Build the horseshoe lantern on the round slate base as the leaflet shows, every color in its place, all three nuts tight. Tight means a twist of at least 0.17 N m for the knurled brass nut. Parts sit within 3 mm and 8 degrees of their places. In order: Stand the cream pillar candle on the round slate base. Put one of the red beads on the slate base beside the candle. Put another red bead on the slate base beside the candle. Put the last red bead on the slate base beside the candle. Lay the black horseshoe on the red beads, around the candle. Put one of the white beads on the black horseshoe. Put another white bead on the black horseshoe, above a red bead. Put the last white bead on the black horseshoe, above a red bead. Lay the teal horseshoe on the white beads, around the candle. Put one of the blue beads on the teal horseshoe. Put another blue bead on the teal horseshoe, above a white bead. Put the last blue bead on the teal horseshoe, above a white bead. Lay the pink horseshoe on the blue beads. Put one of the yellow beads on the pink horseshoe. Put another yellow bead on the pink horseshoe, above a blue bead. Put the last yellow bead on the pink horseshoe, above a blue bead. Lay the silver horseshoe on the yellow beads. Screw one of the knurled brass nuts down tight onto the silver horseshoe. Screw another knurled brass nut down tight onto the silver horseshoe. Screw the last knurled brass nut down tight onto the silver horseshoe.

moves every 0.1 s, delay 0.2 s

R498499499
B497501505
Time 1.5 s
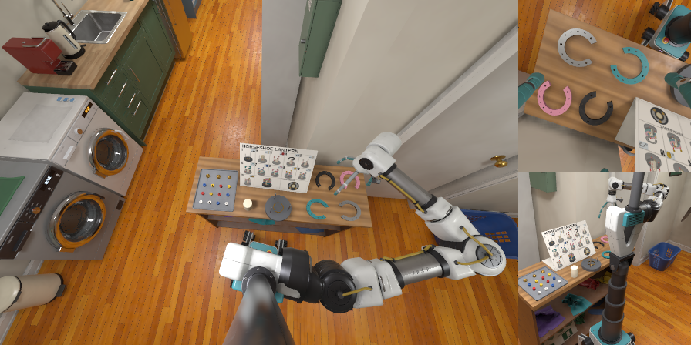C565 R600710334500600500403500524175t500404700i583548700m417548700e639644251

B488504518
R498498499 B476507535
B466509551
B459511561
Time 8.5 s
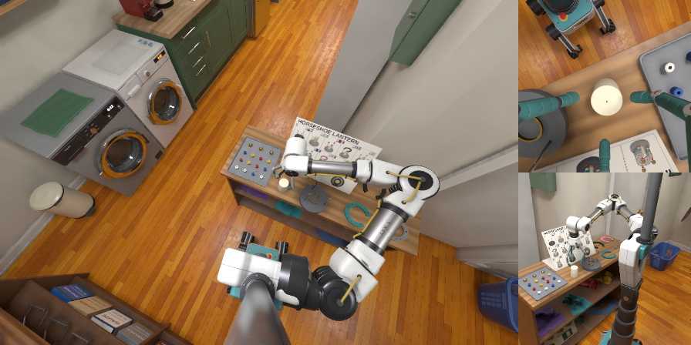C565 R530726340500600500479500598078t500455699i539523700m461523700e608633297

hold
R496504498
R493510497500501500500
R493521497
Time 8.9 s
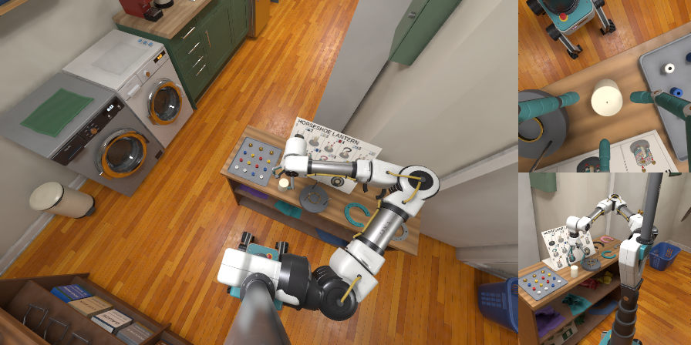C565 R530726339500600500479500598078t500455699i539523700m461523700e608633297

R495529499
R497529499
R498523499
R499512499
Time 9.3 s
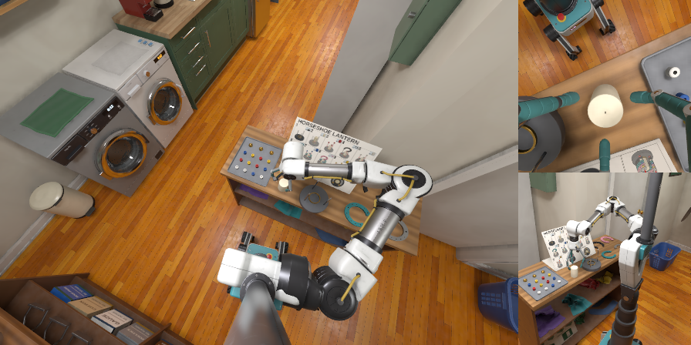C565 R528735339500600500479500598078t500455699i539523700m461523700e607639299

hold
hold
hold
Rt500503500i497498500m502498500
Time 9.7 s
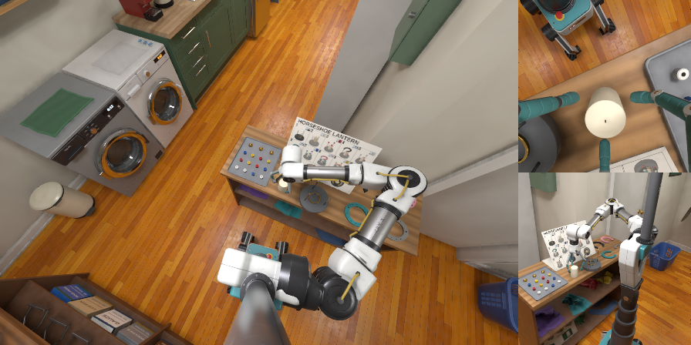C565 R528738339500600500479500598078t500455699i539523700m461523700e607641300

Rt500508500i493496500m507496500
Rt500512500i490494500m511494500
Rt500512500i489494500m511494500
Rt500502500i496498499m504498499
Rt500510498i487492497m512493497
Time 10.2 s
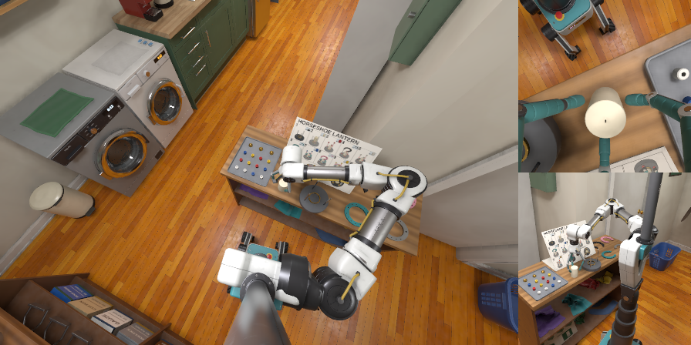C565 R528738339500600500479500598054t500467699i529517700m471517700e607641300

Rt500517495i479487493m522487493
Rt500522494i472484491m528484491
R498496499
R498485499e501490497
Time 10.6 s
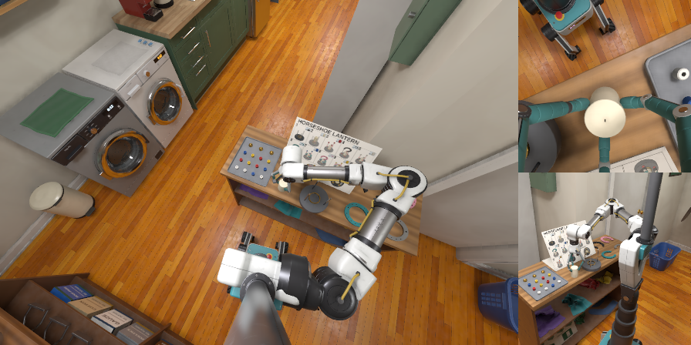C565 R528738339500600500479500598046t500472698i526515699m474515699e607641300

R499470499m527485491e503480493
R502451498
R507439495
R517434492
